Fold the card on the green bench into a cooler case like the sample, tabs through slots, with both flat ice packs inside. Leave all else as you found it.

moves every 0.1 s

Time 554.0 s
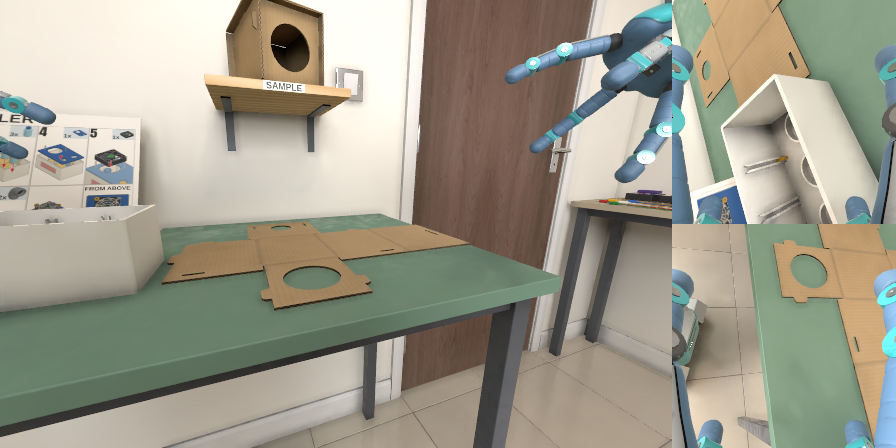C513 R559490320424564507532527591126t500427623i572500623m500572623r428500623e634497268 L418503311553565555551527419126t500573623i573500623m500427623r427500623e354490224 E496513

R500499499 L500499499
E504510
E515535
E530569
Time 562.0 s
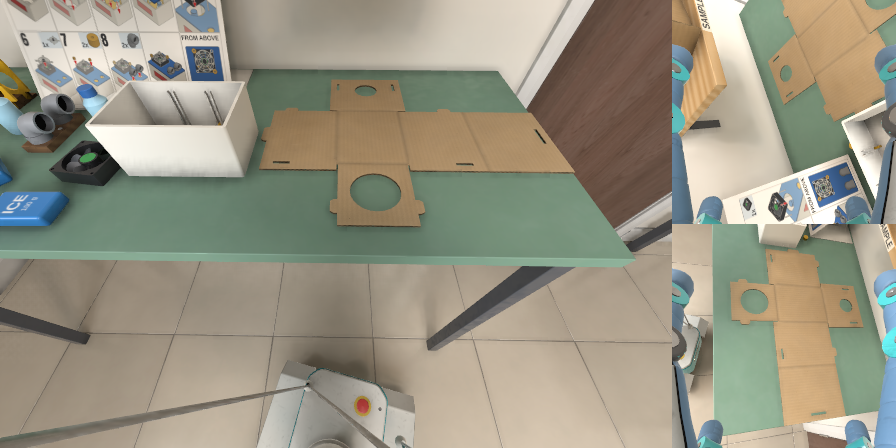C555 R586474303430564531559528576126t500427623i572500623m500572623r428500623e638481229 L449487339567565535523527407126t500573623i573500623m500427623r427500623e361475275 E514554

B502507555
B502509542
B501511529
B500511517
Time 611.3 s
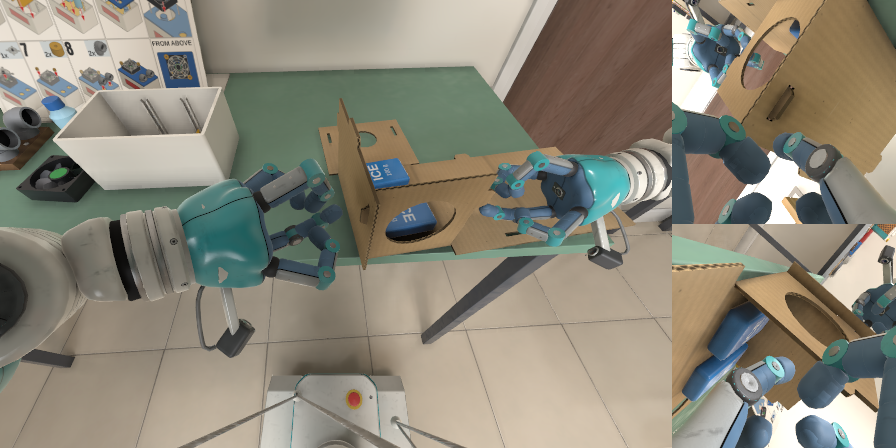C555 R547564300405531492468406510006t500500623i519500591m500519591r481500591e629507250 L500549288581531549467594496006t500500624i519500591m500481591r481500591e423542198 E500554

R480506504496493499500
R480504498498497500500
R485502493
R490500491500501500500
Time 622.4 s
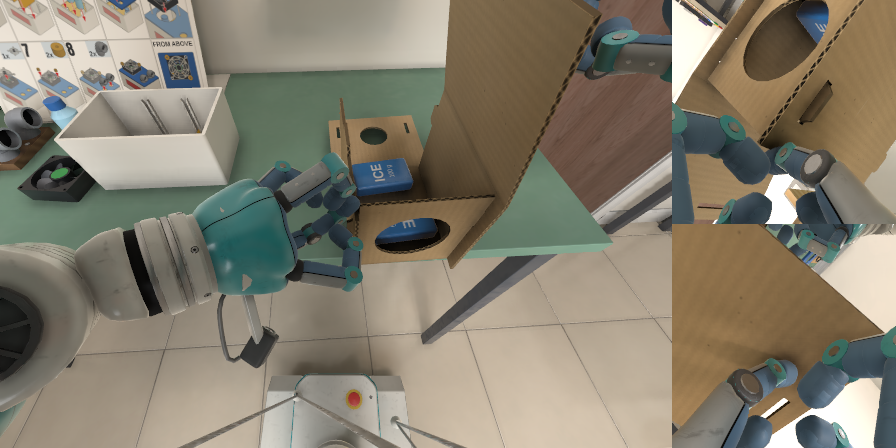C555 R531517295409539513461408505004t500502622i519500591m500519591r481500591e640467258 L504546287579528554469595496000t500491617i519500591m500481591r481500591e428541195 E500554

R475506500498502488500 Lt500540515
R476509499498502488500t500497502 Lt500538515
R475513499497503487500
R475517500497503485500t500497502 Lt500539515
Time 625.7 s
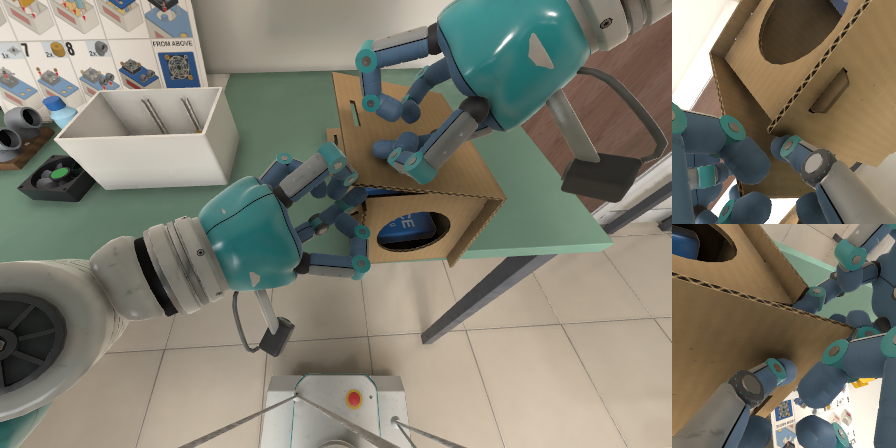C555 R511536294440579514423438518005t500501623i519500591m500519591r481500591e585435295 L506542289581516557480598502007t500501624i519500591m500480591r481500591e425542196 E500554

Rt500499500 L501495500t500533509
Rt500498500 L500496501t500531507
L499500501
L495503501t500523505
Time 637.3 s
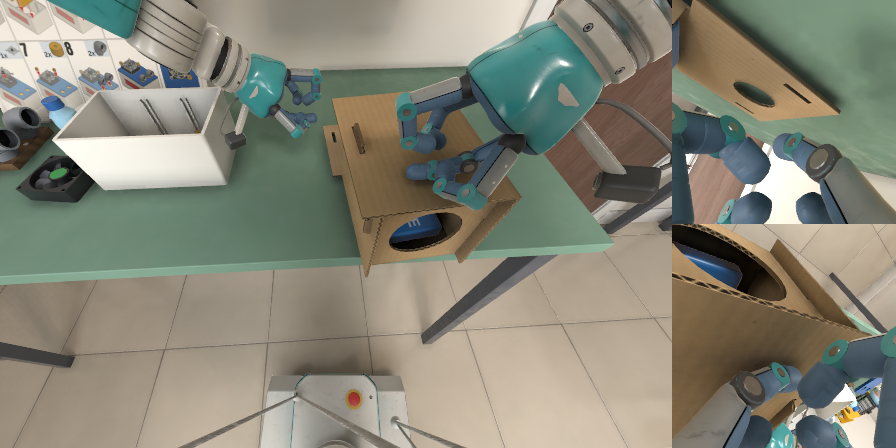C555 R520544293444583504417444504000t500505620i519500591m500519591r481500591e588438294 L492564348570567524431572500006t500500623i519500591m500480591r481500591e416478297 E500554

R500503487t500487507 L502508498
R499504487t500486508 L501508498
R499504488t500485508 L501508498
R500504490t500484508 L501509497
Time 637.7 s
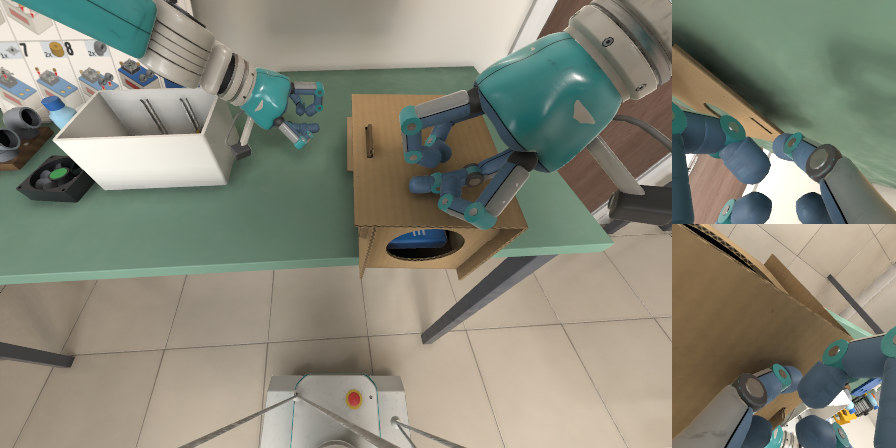C555 R521544289444583503417444504000t500506620i519500591m500519591r481500591e588438295 L493569347570567524431572500006t500500623i519500591m500480591r481500591e417482297 E500554

Rt500481509 L501509498
Rt500480509 L501508499
R499504497t500482509 L501508498
Rt500481509 L501505499
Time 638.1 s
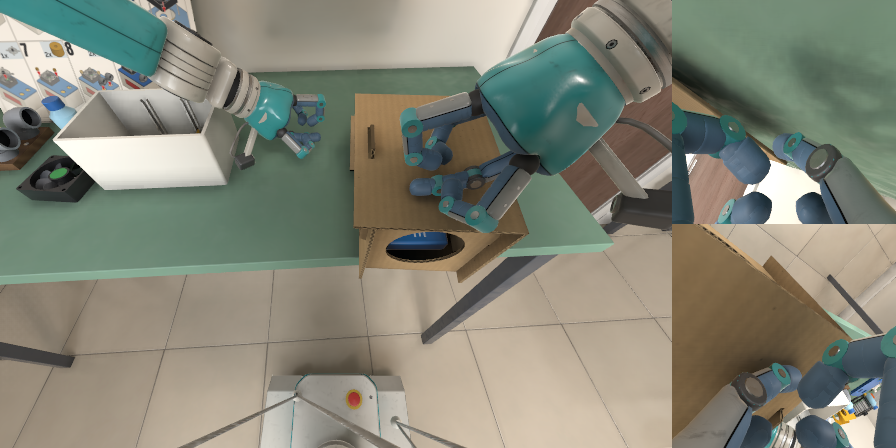C555 R521544289444583504417444504000t500505620i519500591m500519591r481500591e588438295 L493573347570567524431572500006t500500623i519500591m500480591r481500591e419486296 E500554

Rt500481509 L501502499
Rt500480509
Rt500479509
hold
R500504497t500478510 L502498500500501500500
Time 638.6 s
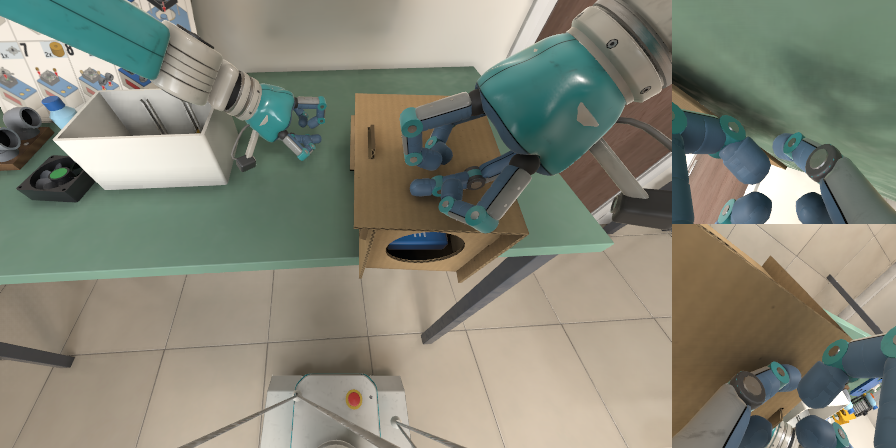C555 R520544289444583504417444504001t500505620i519500591m500519591r481500591e588438295 L493573347570567524431572500006t500500623i519500591m500480591r481500591e419487296 E500554

R500505496t500476510 L507499501500504500500
R500505494t500475510 L512499503500506500500
R500506493t500475510 L513499503500507500500
R501506494t500474510 L513499503500507500500
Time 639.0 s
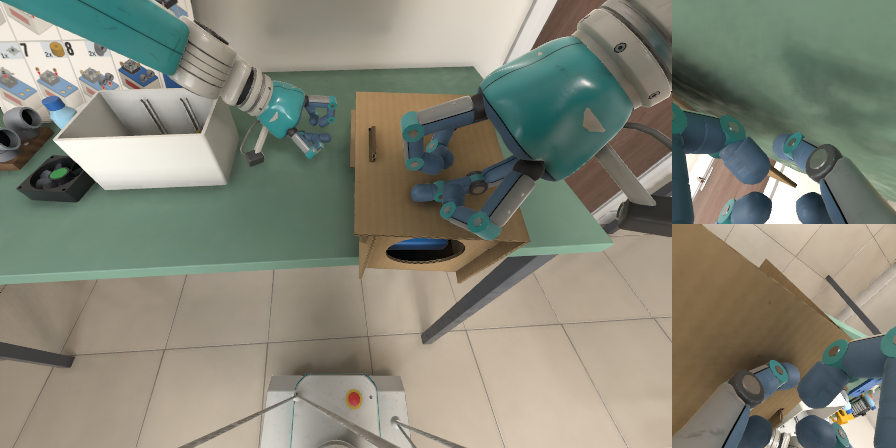C555 R520544287444583503417444504002t500504621i519500591m500519591r481500591e588438295 L498573348572567518431572506006t500500623i519500591m500480591r481500591e425488296 E500554

R501507494t500473510 L514499503500507500500
R501507495 L513499503500507500500
R501507496t500472511 L511500502500506500500
L508500501500504500500
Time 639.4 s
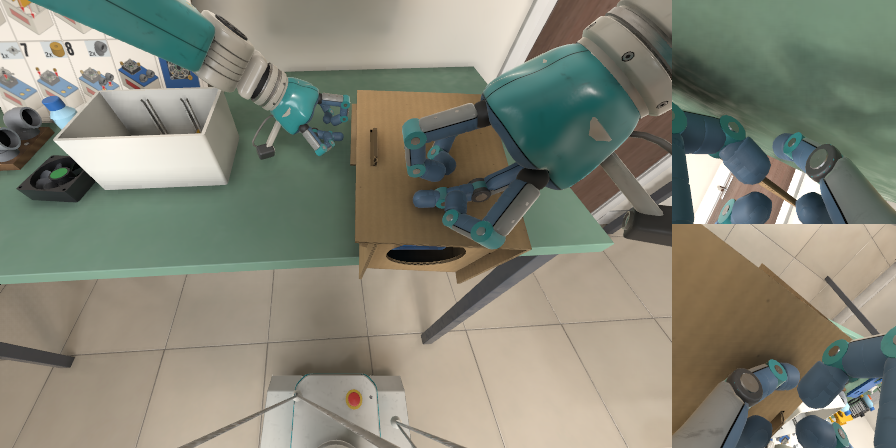C555 R521544286444583503417444504002t500504620i519500591m500519591r481500591e588438295 L504574349573567510432572513006t500500623i519500591m500480591r481500591e434492295 E500554

Rt500471511 L504499501
Rt500470511
Rt500469511
Rt500468512
hold
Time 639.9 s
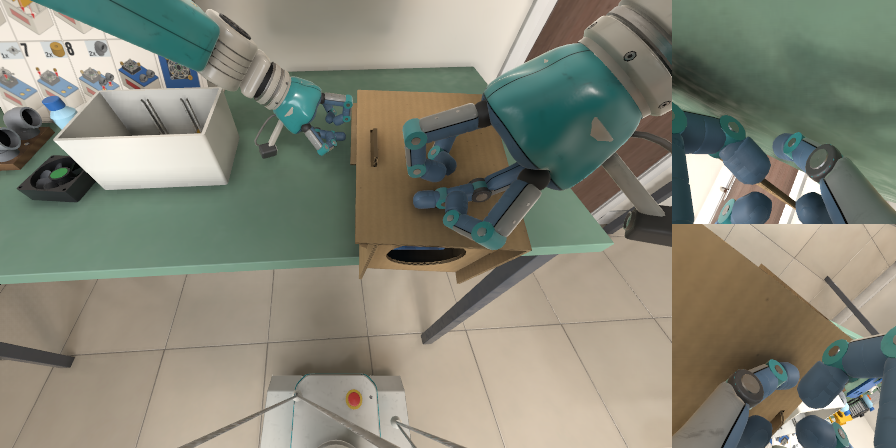C555 R521544286444583503417444504002t500503622i519500591m500519591r481500591e588438295 L504574349573567510432572513006t500500623i519500591m500480591r481500591e436492295 E500554

Rt500467511
Rt500468510
L500500501
Rt500466511
Rt500466511
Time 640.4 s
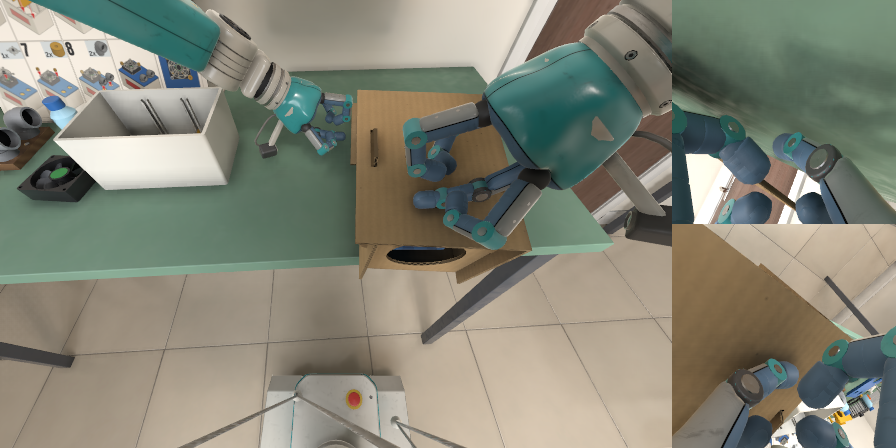C555 R520544286444583503418444504003t500503622i519500591m500519591r481500591e588438295 L504574349573567510432572513006t500500623i519500591m500480591r481500591e436493294 E500554

Rt500465511
Rt500465511 L501499499
L508499499
Rt500464511 L515497500
L516492500498499498500
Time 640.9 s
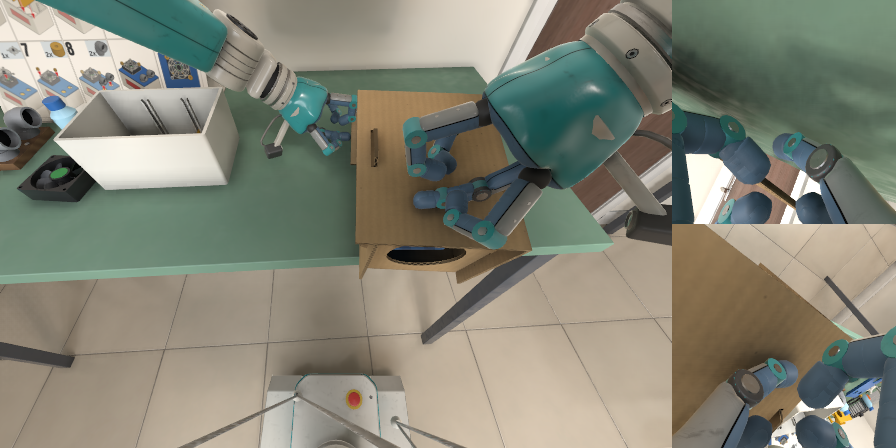C555 R520543286444583503418444503004t500502622i519500591m500519591r481500591e588438295 L508573349573567510432572513006t500500623i519500591m500480591r481500591e439493294 E500554

L511486500496498496500
R501508500 L506477500494497494500
L502468500493495492500
R501507505 L500465497493496492500
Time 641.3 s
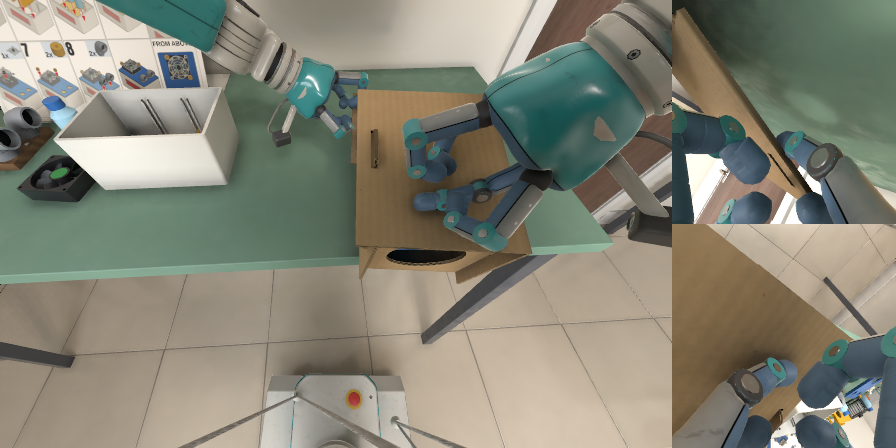C555 R520543285444583503417444503004t500502622i519500591m500519591r481500591e588438295 L511564349578562509438578504008t500502624i519500591m500480591r481500591e435487297 E500554

R501505510 L499465493493498492500
R501505514 L499470484495502495500t500495497
R501506515t500466510 L500477476497504497500t500494497
R501506514 L500486475499504499500t500494497
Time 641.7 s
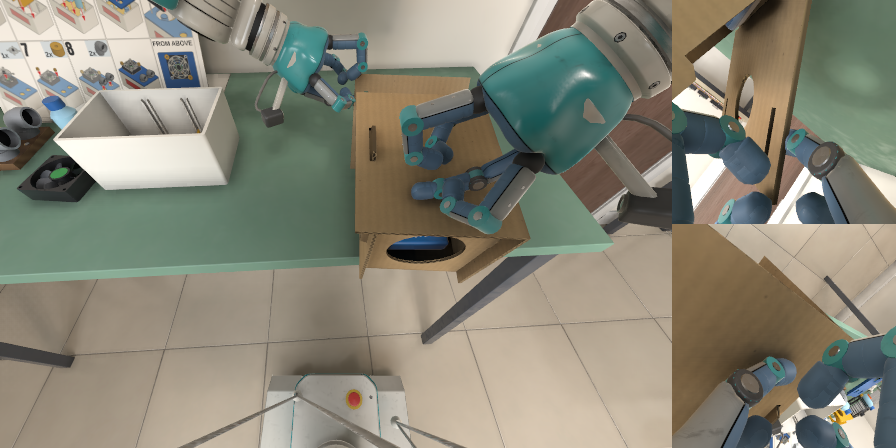C555 R520543288444583503417444504005t500501623i519500591m500519591r481500591e589437295 L510552343583556504444583498009t500503625i519500591m500480591r481500591e425477299 E500554

R501506512 L500492479499503500500t500494497
R501507509t500467509 L500495484
R501508506 L500498488500501500500
R501509503 L501498489
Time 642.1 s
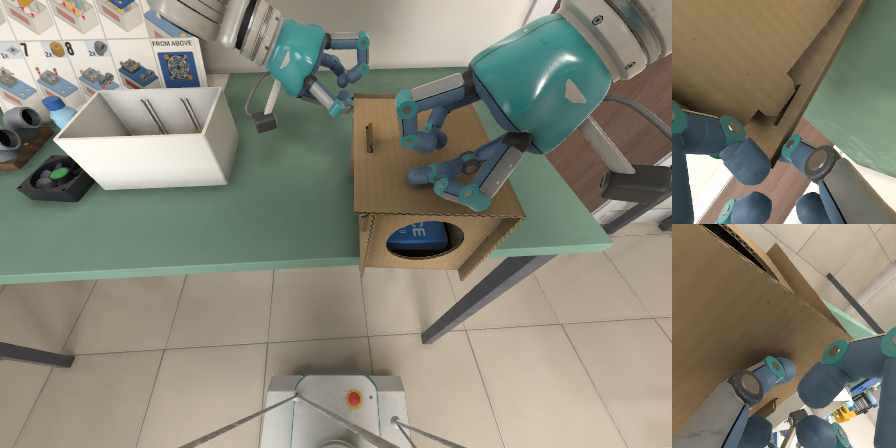C555 R520543293444583503417444504006t500500623i519500591m500519591r481500591e589437294 L510549335583556501444583499005t500499623i519500591m500480591r481500591e420474299 E500554

Rt500469509 L501498489500501500500
L500498489
R501509500 L500499490t500499499
L501500492499501500500
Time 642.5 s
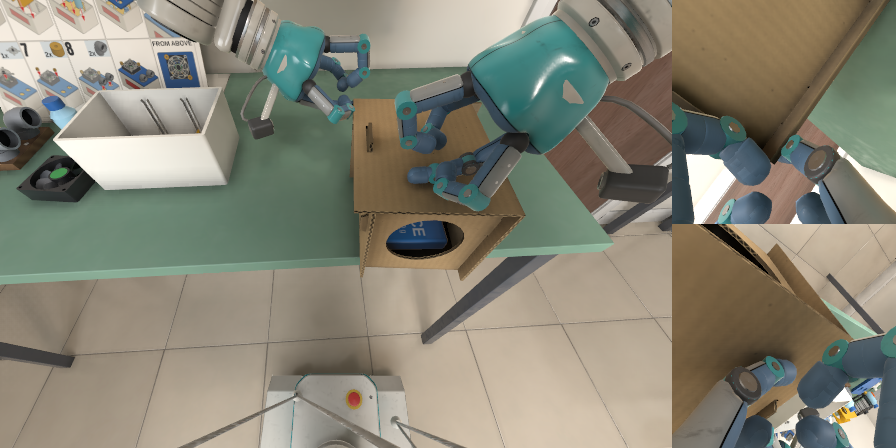C555 R520543293444583503417444504004t500501622i519500591m500519591r481500591e589437294 L509548331583556501444583500004t500498622i519500591m500480591r481500591e417473299 E500554

L501500495t500500499
Rt500468511 L501501500t500501500
L501501505t500501501
L501501511
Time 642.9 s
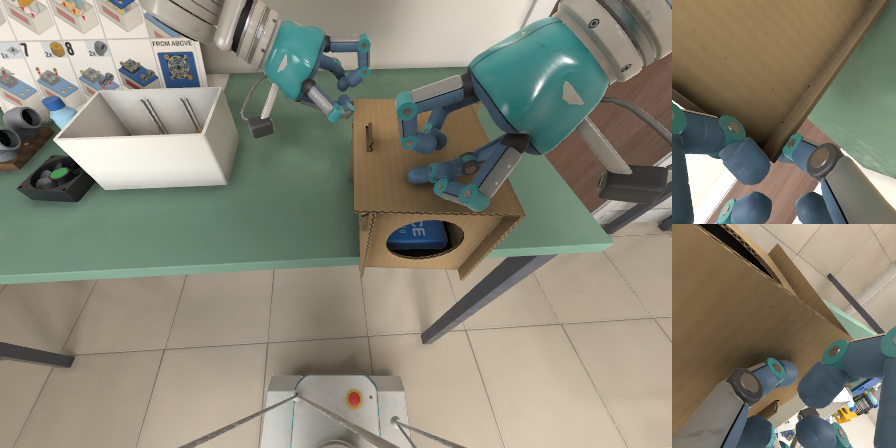C555 R520543293444583503417444504004t500502622i519500591m500519591r481500591e589437294 L510549331583556499444583500005t500499622i519500591m500480591r481500591e418473299 E500554

Rt500466510 L501502515500499500500
L501502511t500501501
L501500505
hold
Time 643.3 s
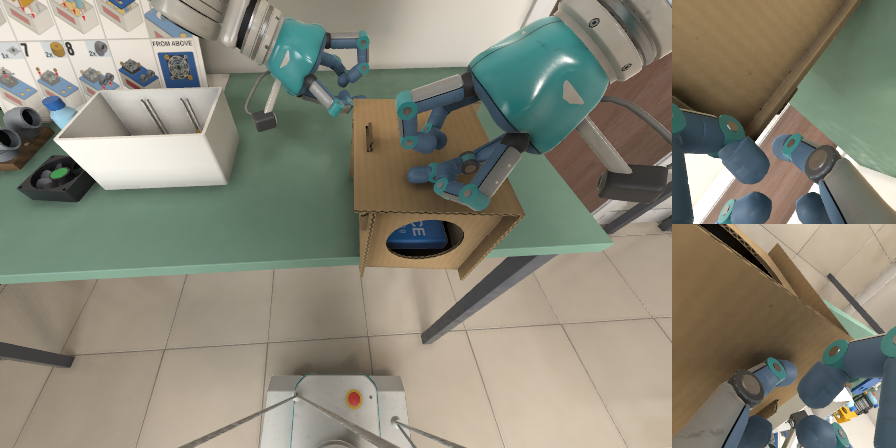C555 R520543293444583503417444504004t500501622i519500591m500519591r481500591e589437295 L510549335583555500445583500006t500500623i520500591m500480591r481500591e421474299 E500554

Rt500467510
R501507500t500468510 L499499501
R501499500 L493497503
R501488500 L485494505
R504474500t500471508 L477487503
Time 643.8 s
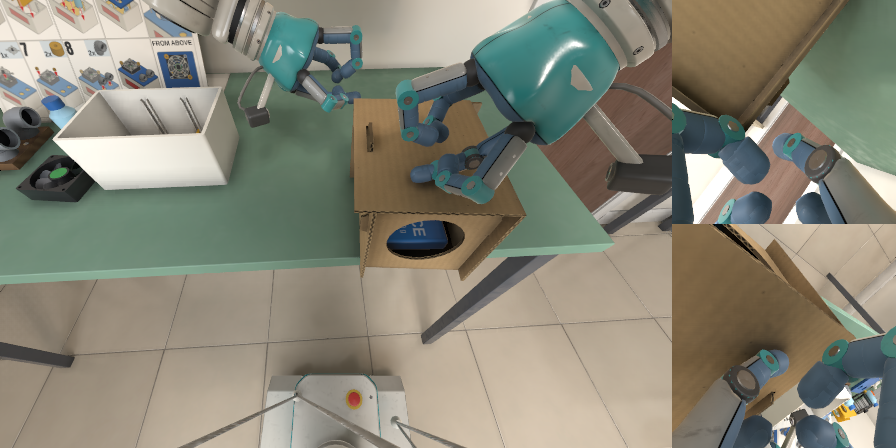C555 R520541293444583503417444504011t500494626i519500591m500519591r481500591e589434293 L508548336583555500445583500006t500500624i519500591m500480591r481500591e418473299 E500554

R509465500t500477505 L472479498
R524470501t500501500 L469472493
R541482503t500523494 L469469489
R550490505t500527493 L474470489
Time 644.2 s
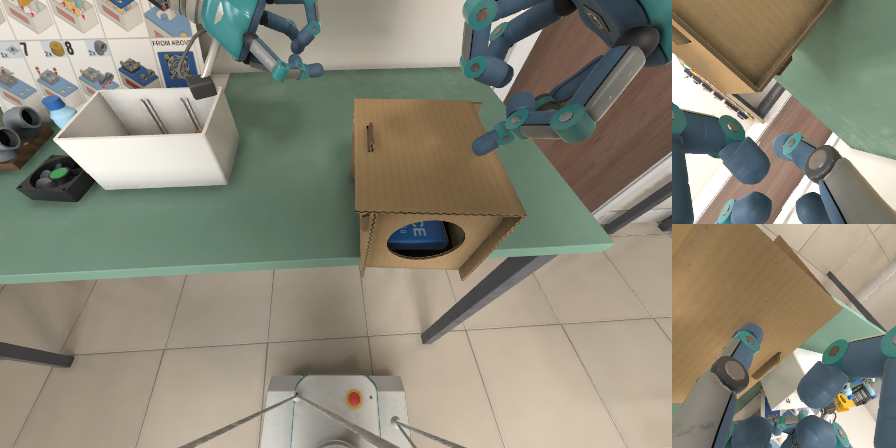C555 R530529294445583503417444504028t500478631i519500591m500519591r481500591e600424284 L493537334583556500444583500006t500500624i519500591m500480591r481500591e405462296 E500554

R552493505t500518494 L478474490
R551494505t500511495e544503469 L482480492
R550495505 L488486495
R548496505 L495493497
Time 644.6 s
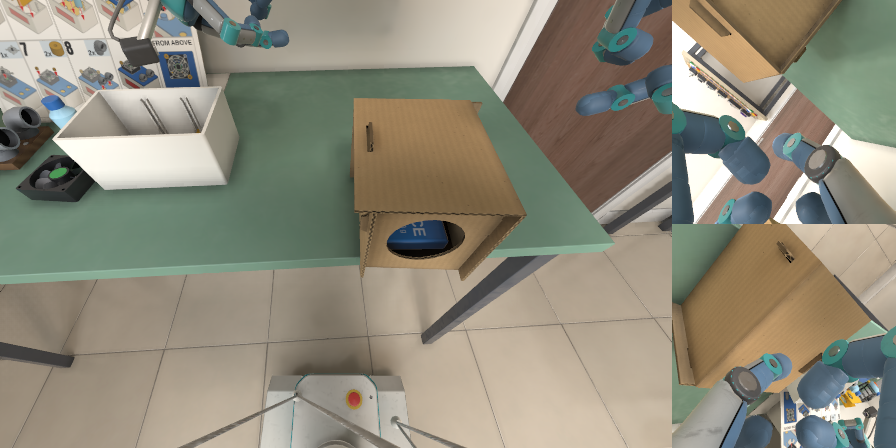C555 R553526297444583503417444504008t500498624i519500591m500519591r481500591e619424271 L485528331583556500444583500006t500500624i519500591m500480591r481500591e397454292 E500554

R541495504t500502499e530509471 L499497499
R530496503e525511476
R520497502e516509484
R510498501
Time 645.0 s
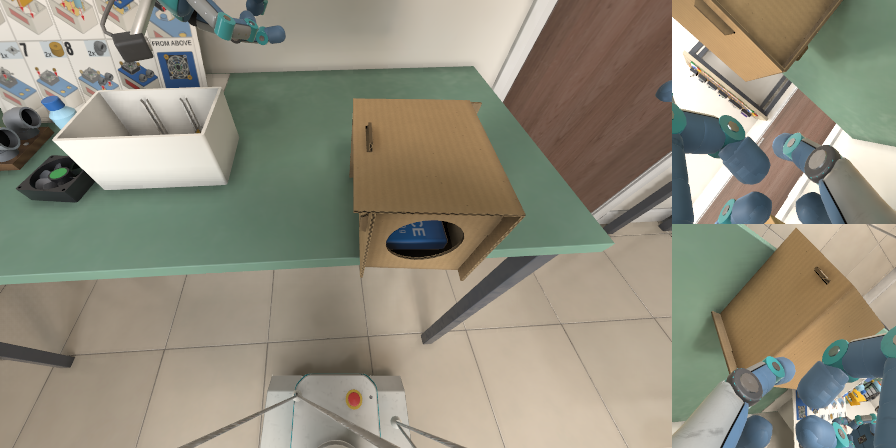C555 R566525299444583503417444504006t500500623i519500591m500519591r481500591e630428260 L485528331583556500444583500006t500500624i519500591m500480591r481500591e397454292 E500554

hold
hold
hold
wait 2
R499498498 L500499498
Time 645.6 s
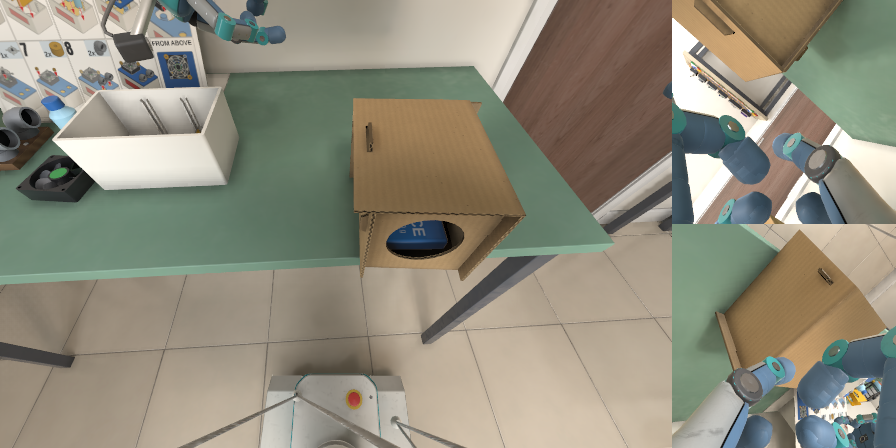C555 R567525299444583503417444504006t500500623i519500591m500519591r481500591e630428259 L485528331583556500444583500006t500500624i519500591m500480591r481500591e397454292 E500554

hold
R500499498
hold
hold
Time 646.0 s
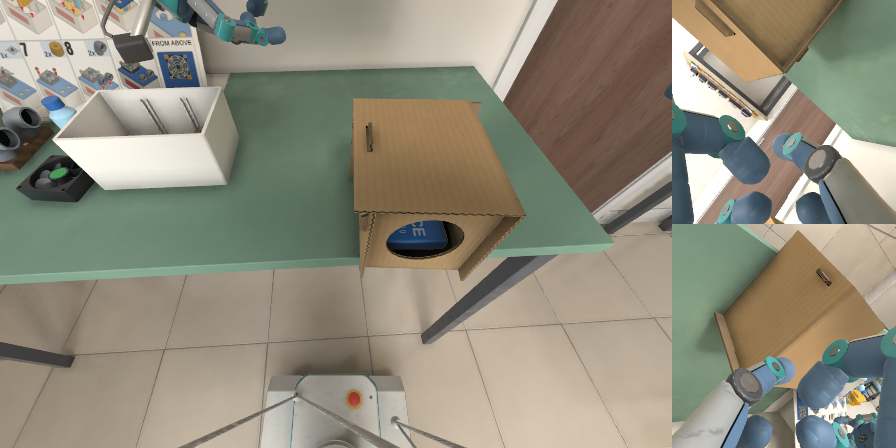C555 R567525298444583503417444504006t500500623i519500591m500519591r481500591e630428259 L485528331583556500444583500006t500500624i519500591m500480591r481500591e397454292 E500554

hold
hold
hold
hold
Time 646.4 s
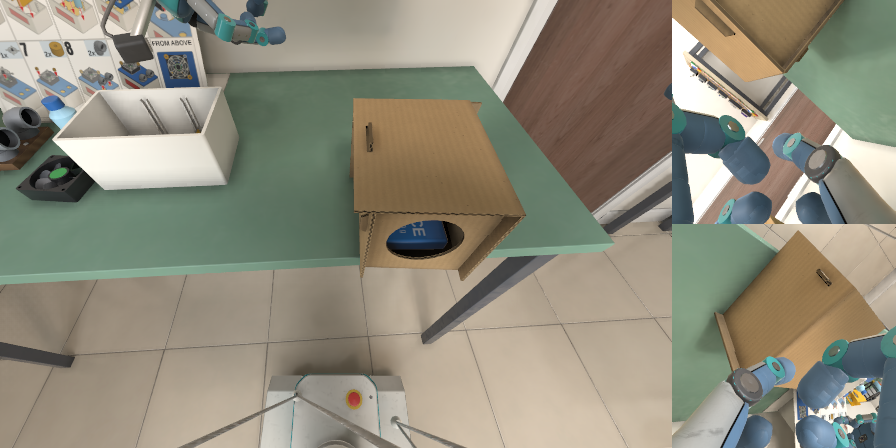C555 R567525298444583503417444504006t500500623i519500591m500519591r481500591e630428259 L485528331583556500444583500006t500500624i519500591m500480591r481500591e397454292 E500554

hold
hold
hold
hold
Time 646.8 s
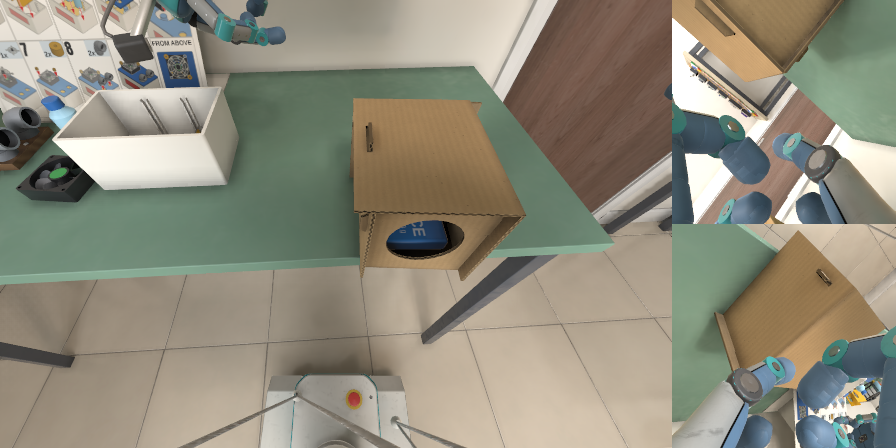C555 R567525298444583503417444504006t500500623i519500591m500519591r481500591e630428259 L485528331583556500444583500006t500500624i519500591m500480591r481500591e397454292 E500554

done
